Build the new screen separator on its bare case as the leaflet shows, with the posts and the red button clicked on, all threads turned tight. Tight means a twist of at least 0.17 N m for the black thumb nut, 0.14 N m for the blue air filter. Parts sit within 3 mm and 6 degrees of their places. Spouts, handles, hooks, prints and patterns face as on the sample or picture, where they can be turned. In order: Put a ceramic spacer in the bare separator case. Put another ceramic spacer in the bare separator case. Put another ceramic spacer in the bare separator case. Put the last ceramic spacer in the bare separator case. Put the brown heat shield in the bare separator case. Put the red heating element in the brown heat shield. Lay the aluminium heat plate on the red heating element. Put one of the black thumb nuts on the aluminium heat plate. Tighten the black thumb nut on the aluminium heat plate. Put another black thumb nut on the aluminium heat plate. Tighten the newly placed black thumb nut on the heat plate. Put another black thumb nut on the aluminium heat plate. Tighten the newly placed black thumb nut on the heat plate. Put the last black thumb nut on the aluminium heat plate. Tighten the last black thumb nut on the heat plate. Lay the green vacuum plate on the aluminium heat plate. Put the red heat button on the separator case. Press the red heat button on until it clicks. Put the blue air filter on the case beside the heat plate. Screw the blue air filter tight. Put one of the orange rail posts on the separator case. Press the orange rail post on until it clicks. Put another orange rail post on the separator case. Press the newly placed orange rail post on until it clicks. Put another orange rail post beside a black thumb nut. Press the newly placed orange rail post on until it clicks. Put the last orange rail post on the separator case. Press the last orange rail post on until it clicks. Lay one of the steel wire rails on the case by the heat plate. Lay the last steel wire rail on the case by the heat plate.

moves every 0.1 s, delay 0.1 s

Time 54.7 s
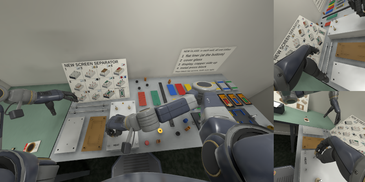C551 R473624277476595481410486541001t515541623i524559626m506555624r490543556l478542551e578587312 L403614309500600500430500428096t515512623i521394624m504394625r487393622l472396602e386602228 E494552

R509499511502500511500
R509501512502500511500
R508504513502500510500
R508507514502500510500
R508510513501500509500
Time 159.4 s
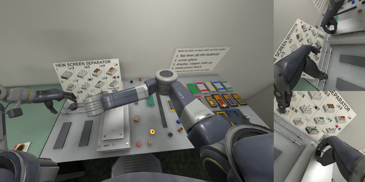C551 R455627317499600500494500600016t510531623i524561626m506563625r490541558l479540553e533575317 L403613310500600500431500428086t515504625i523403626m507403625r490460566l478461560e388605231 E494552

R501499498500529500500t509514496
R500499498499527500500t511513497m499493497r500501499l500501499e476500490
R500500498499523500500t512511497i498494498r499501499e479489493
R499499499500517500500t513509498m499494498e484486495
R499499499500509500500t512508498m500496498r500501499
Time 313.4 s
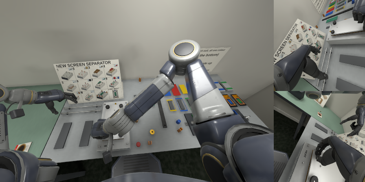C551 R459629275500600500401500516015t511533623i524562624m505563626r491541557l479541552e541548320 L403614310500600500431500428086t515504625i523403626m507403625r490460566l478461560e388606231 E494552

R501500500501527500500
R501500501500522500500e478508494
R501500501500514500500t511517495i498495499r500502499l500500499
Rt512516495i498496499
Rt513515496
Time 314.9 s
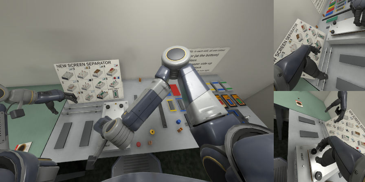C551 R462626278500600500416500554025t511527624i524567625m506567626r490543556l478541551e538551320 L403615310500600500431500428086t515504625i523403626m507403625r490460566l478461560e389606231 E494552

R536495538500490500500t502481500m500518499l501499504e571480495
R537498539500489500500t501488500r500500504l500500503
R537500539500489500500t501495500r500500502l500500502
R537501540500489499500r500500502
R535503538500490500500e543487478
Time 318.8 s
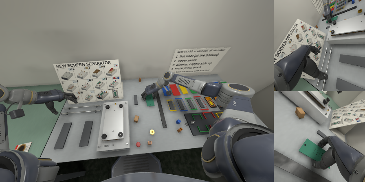C551 R526654350500600500400500490059t515510624i523584625m506584625r490540566l478539560e600579301 L403615309500600500431500428086t515504625i523403626m507403625r490460566l478461560e388606230 E494552

Rt500507500i500497500m500497500r500500498l501500499
Rt501512499i500494499m500495499r500500497l501500497
Rt501514499i500493500m500493499
Rr500500497l501500497
Rt500514499i500492500m500492499r500500497
Rt500512498i500493499m500493499r500500497l500500498
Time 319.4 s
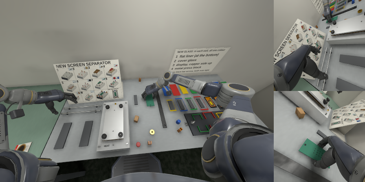C551 R526654350500600500400500490054t515513625i524582626m506582625r490540563l479539557e600579301 L403615309500600500431500428086t515504625i523403626m507403625r490460566l478461560e388606230 E494552

Rt500510499i499495499m500495499r500500497l500500498
Rt501508499i499496499l500500498
Rt501506500i500497500m500497500r500501497l500501498
R500497499t501504500i500498500m500498500r499501499
R499493498t500504500l500501500
R497487495t500507500i500497500m500497500r500501501l500500501
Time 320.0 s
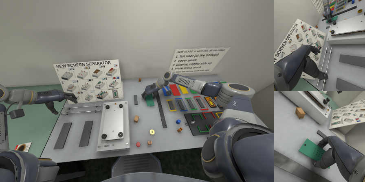C551 R526654350500600500400500490055t515512624i524582625m506582625r490541558l479540553e600579301 L403615309500600500431500428086t515504625i523403626m507403625r490460566l478461560e388606230 E494552

R492480491t500510499i500496500m500495499r500501500
R485473486t500511499i500495500r500501499l500501499e504482501
R477469479r500501498l500501498e502479503
R471470473t500508499i499496500r500501498e499478505
R467474469t500507500m500496500e496477507
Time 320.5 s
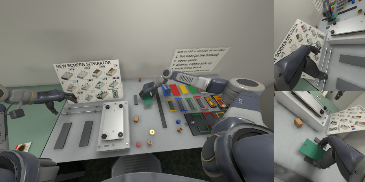C551 R519642344500600500400500491054t515513624i524581625m506581625r490542558l478541553e602571302 L403615309500600500431500428086t515504625i523403626m507403625r490460566l478461560e388606230 E494552

R465476467t500506500i499497500
R464477467i500497500r500500501l501500501
R464479467m500497499e485479512
R465480467t501508499e481476513
R465482466m500496499e476476514
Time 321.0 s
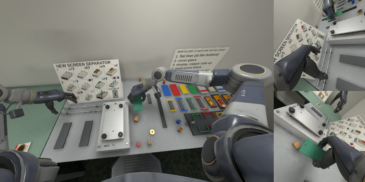C551 R500629327500600500400500490054t515512625i524581626m506581626r490543558l479541552e596558307 L403614309500600500431500428086t515504625i523403626m507403625r490460566l478461560e388606231 E494552

R463486465t501509499i500496499e470477515
R462491464t500508499r500500499l500500499e465477515
R462495464
R464500466t500507499i499497500
R468504470t500506500m500497500r500500501l500500501
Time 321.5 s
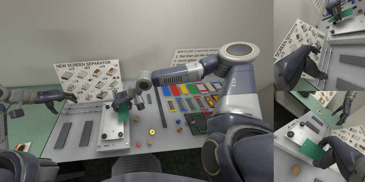C551 R479622308501600500400501490054t515512624i524581625m506581625r490543557l478541552e578545315 L403614310500600500431500428086t515504625i523403626m507403625r490460566l478461560e388606231 E494552

R476507476t500505500i500498500e464490506
R485509484r500499502l500499502
R492508491t500506500i500497500
R498506496t501507500m500496499
R501504499r499500499l501500500
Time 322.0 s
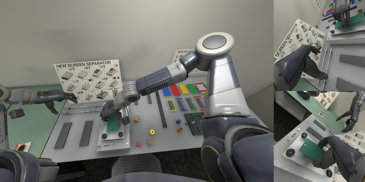C551 R467627297500600500400500490055t515512624i524582625m506582626r490542559l478541554e561541318 L403615310500600500431500428086t515504625i523403626m507403625r490460566l478461560e389606231 E494552

Rt501508499l501500499
Rt500508499i500496500r500501499
Rr500501499l500501499
hold
R502500499501499501500t500506500i500497500
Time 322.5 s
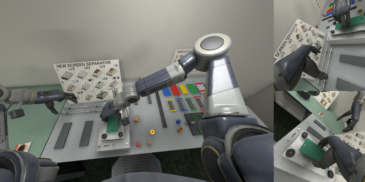C551 R467628297500600500400500490054t516512624i524582625m506581625r490542558l479541553e561542319 L403614310500600500431500428086t515504625i523403626m507403625r490460566l478461560e389606231 E494552

R502501499503499501500m500497499
R503503499503499501500t500505500r500499501l501499501
R502504498t500507500
R501503499t500509500m500496500
Rt500510499i499496500r500501499l500501499
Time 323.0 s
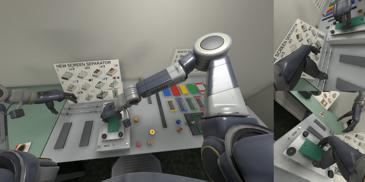C551 R468629297499600503401499489055t516512625i524581625m507581625r490542559l479541553e561542319 L403614310500600500431500428086t515504625i523403626m507403625r490460566l478461560e389606231 E494552

Rm500495499r500501498
Rl500501498
R501500499t500508499
Rt500504500i500498500m500498500
R501499499t500501500i500501500m500500501r500500501l500500501
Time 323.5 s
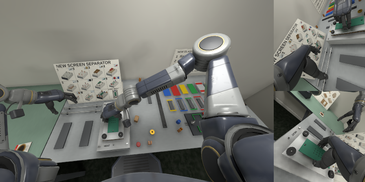C551 R468629297499600503401499489054t516512624i523581626m507581625r490542557l478542552e560542319 L403615310500600500431500428086t515504625i523403626m507403625r490460566l478461560e389606231 E494552

Rt500499500i500502500m500502500
Rt500498500i500503500m500503500
R501497499t500496500i500504500m500504500
R501493499t500495500i500504500m500504500r500499502l500500501
R501488499r500500503
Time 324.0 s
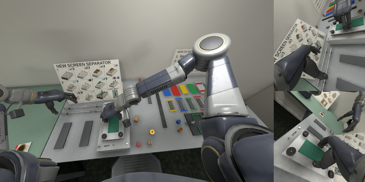C551 R468629297499600503401499489060t515510624i524585626m507585626r490542558l478542553e561542319 L403615310500600500431500428086t515504625i523403626m507403625r490460566l478461560e389606231 E494552

R501483499i500501500r500501504l501498503e504490497
R501483499r500500504l501499503e505490497
R501487498r500500502l500500503e504495498
R501492498r500500502l500500503e503498499
Rr500500502l500500502e502499500
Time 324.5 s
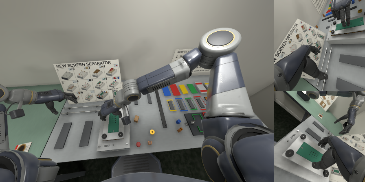C551 R468622297499600503401499489066t515506624i524587626m507587625r490542563l478540556e563538317 L403615310500600500431500428086t515504625i523403626m507403625r490460566l478461560e389606231 E494552

hold
Rr500499501l500499501
hold
R502500499500499500500t500508500i500493500m500492500r500498501l501499501
R503499498500497500500t500506500i500498500m500497500
R504499497500494500500t501525497i499489499m499488498r500500499l501500499
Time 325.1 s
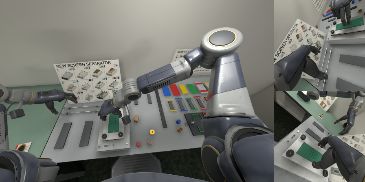C551 R468621297499600503401499488059t515510625i524584626m507583626r490540566l479539559e563538317 L403615310500600500431500428086t515504625i523403626m507403625r490460566l478461560e389606231 E494552

R506500494500491500500t500504500i500495500m500495500r500500501l500500501
R509500493500487500500t499500500i500495500m500496500r500500501l500500501
R511500491500483500500r500500501l500500501
R512500491500482500500e512523502
R512500491500482500500e509520501
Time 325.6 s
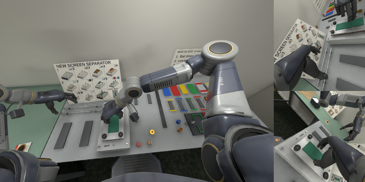C551 R472621294498600502406499465046t515517624i523577625m506577625r490540566l479539560e568547318 L403615310500600500431500428086t515504625i523403626m507403625r490460566l478461560e389606231 E494552

R511500491500482500500e506519501
R511500491500482500500e505518501
R511501491500482500500e503515501
R512502491500482499500e501512501
R512501491500482499500e499510501
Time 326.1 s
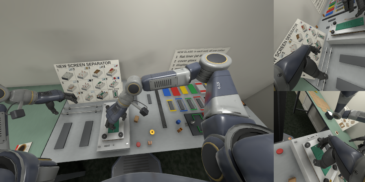C551 R478622289498600502423499436046t515516624i523577625m506577625r490540566l479539560e572557319 L403615310500600500431500428086t515504625i523403626m507403625r490460566l478461560e389607230 E494552

R512501491500481499500e497512502
R511501491500481500500e496509502
R511501491500482500500e495506502
R512501490500482499500e494505502
R512501491500482499500e493504502
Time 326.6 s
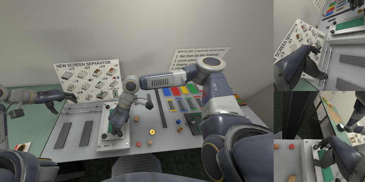C551 R484622285498600501450500413046t515516624i523577625m506577625r490540566l479539560e570560319 L403614310500600500431500428086t515504625i523403626m507403625r490460566l478461560e388606231 E494552

R511503491500483500500e492506501
R511504491500483500500e492506501
R512507491500482499500e491504502 Le501500501
R512510491500482499500e490506502
R511511491500482500500e490508501
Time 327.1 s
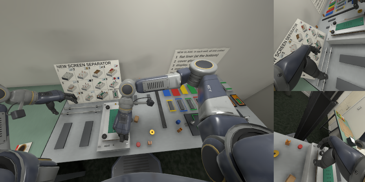C551 R489625281499600500479500402046t515516624i523577625m506577625r490540566l479539560e566564320 L403615310500600500431500428086t515504625i523403626m507403625r490460566l478461560e389607231 E494552

R512512491500482500500e489506501
R512514490500482499500e489505502
R512514490500482499500e486507501
R511513491500482500500e489504501
R512514491500482500500
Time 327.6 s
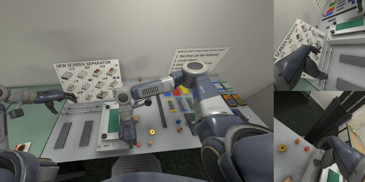C551 R495632275499600500517500401046t515516624i523577625m506577625r490540566l479539560e560567321 L403614310500600500431500428086t515504625i523403626m507403625r490460566l478461560e389606231 E494552

R512514491501482500500
R512513491501482500500
R511513491500483500500
R510515492500484499500
R508515493500487500500e487505499
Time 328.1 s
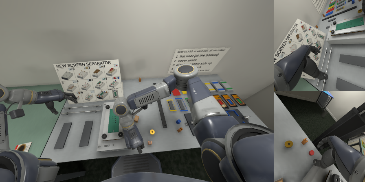C551 R501640271500600500549500413046t515516624i523577625m506577625r490540566l479539560e554571321 L403615310500600500431500428086t515504625i523403626m507403625r490460566l478461560e389606231 E494552

R506513495500491500500e490503499
R504510497
R502507498500499500500
R501504499
hold
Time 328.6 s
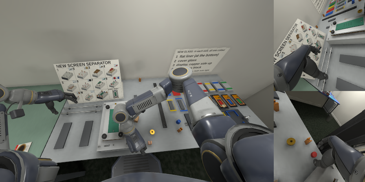C551 R503646270500600500558500419046t515516624i523577625m506577625r490540566l479539560e550573320 L403615310500600500431500428086t515504625i523403626m507403625r490460566l478461560e389607231 E494552

hold
hold
R501504500t500505500i500495500m500495500
R501508500
R501513500t500505500i500495500m500495500
R501515500t500504500i500495500m500495500
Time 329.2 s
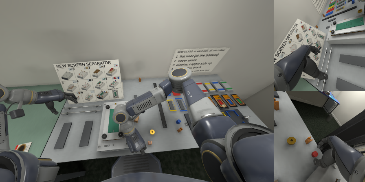C551 R503648270500600500558500419039t515520624i523573625m506574625r490540566l479539560e550575320 L403615310500600500431500428086t515504625i523403626m507403625r490460566l478461560e389607231 E494552

R501512499t500504500i500495500m500495500
R501507499t500504500i500495500m500495500
R501503499t500504500i500495500m500495500
Rt500504500i500495500m500495500e498496501
Rt500504500i500495500m500495500
